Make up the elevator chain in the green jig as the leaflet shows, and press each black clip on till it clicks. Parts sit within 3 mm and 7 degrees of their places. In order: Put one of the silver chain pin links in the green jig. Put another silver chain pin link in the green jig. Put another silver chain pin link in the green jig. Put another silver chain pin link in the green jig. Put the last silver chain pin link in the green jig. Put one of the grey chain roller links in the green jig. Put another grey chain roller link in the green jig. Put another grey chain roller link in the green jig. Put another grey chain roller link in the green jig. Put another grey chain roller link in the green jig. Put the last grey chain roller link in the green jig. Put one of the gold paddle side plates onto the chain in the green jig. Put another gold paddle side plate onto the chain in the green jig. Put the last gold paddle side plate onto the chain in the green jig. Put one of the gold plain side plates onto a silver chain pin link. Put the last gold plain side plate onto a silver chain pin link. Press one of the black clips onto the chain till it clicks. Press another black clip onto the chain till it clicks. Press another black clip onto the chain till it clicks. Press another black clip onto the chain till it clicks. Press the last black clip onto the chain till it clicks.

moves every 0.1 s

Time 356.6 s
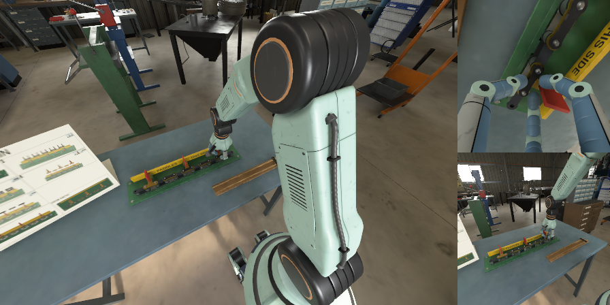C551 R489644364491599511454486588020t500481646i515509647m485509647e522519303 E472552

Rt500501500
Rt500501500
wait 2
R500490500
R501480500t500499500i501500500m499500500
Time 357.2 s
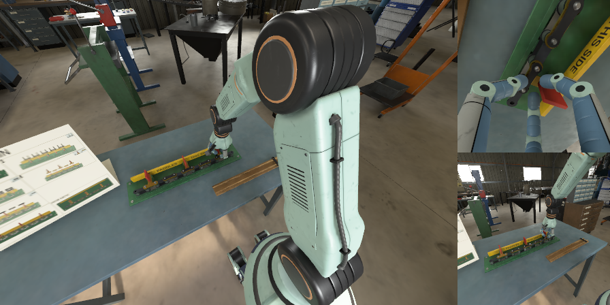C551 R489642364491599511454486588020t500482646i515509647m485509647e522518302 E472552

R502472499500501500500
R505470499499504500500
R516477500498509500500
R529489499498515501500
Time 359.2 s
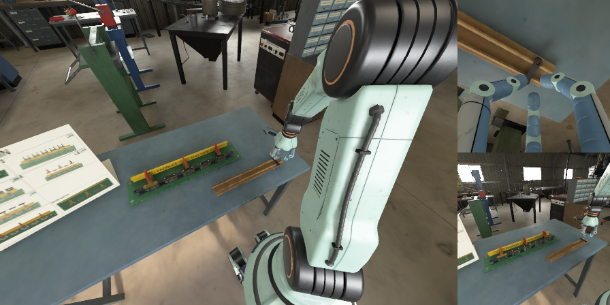C551 R559644361500600500589500546021t500481646i516509647m484509647e545516304 E472552

R499510501
R500514502
R500516501
R500513500
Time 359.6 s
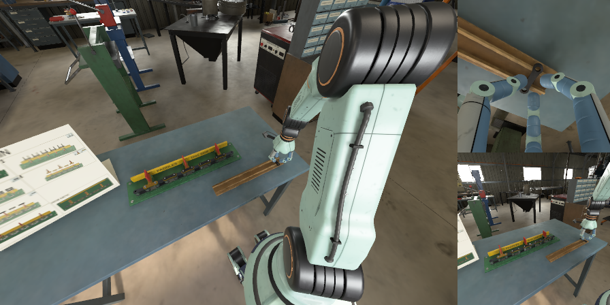C551 R559650361500600500589500546021t500481646i516509647m484509647e546519308 E472552

R500508500
R500504500
hold
hold
Rt500505500i495498500m505498500
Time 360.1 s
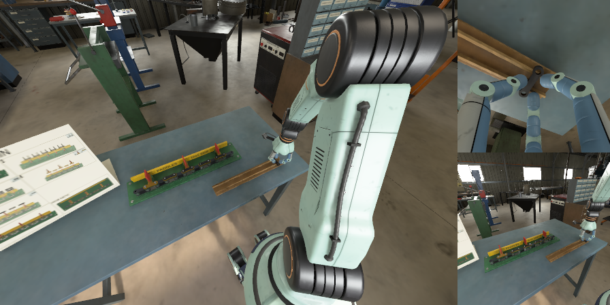C551 R559652361500600500589500547021t500481646i516509647m484509647e546520310 E472552

hold
Rt500505500i495497500m505497500
Rt500505500i495497500m505497500
Rt500499500i495497500m505497500
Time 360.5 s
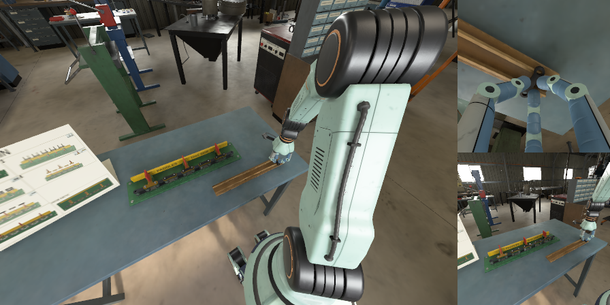C551 R559651361500600500589500547010t500487647i511507648m489507647e546520310 E472552

Ri494496499m505497499
Rt500499499i494496499m506496499
Rt500503499i497498498m503498498
Rt500507498i494496496m506496496
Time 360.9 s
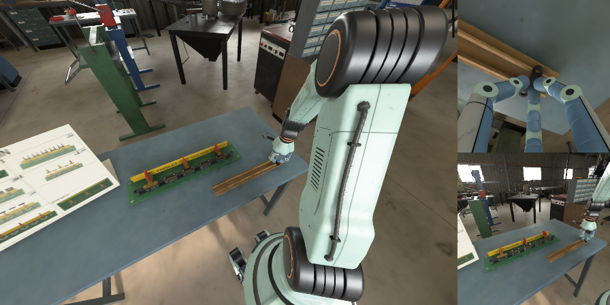C551 R559651361500600500589500546005t500485647i507505647m493504647e546519310 E472552

Rt500508497i493496495m507496495
R500498500
R500493500i493496496
R500485500t500505498i493496495m507496495
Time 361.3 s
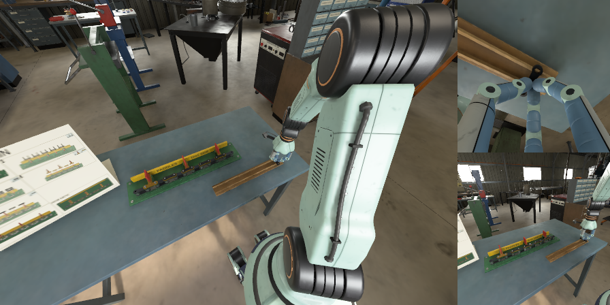C551 R559649361500600500589500546001t500489645i506503646m494503646e546519309 E472552

R500477500i492495495m508495495
R500475500
R500480500t500506497
R500488500
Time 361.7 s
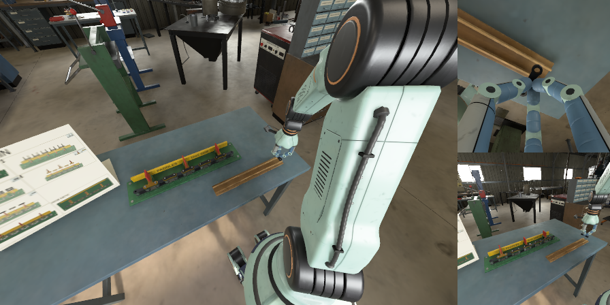C551 R559640361500600500589500546000t500489646i506503646m494503645e545515302 E472552

hold
hold
R500500500
hold
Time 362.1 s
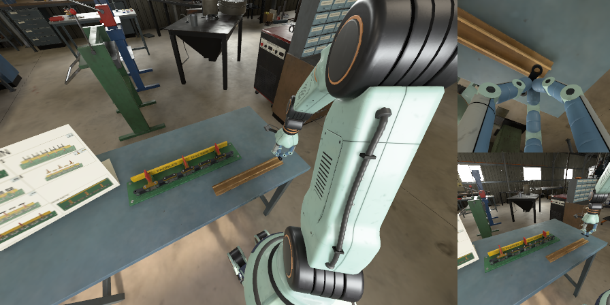C551 R559639361500600500589500546000t500489646i506503645m494503645e545515302 E472552

R493499498500498500500
R480499495500495500500
R464497491501492500500
R451496487501488501500
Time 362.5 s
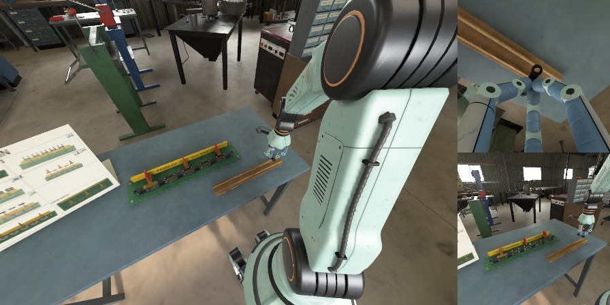C551 R550639359500600501585500553000t500489646i506503645m494503645e541513299 E472552

R444496485501485501500
R443496485501484501500
R441496485501482501500
R441496485501481502500
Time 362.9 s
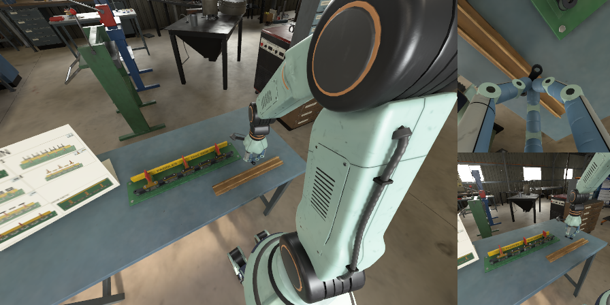C551 R522637352499600503567498574000t500489646i506503645m494503645e535511292 E472552

R443495485501481502500
R443495485502480502500
R441496485502479501500
R442496485502479501500
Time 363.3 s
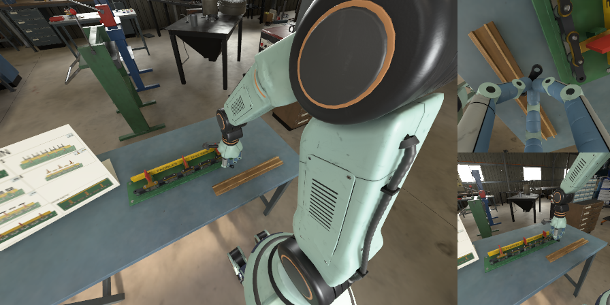C551 R497635345497600505541496591000t500489646i506503645m494503645e529510289 E472552

R442496485502479501500
R442496485502479501500
R442496486502479501500
R442496485502479501500
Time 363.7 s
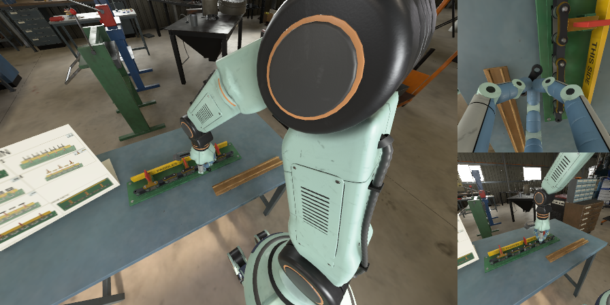C551 R471633339495600508510493599000t500489646i506503645m494503645e522512288 E472552

R442496485502479501500
R442495485502480501500
R442495485502480500500
R443496486502481500500
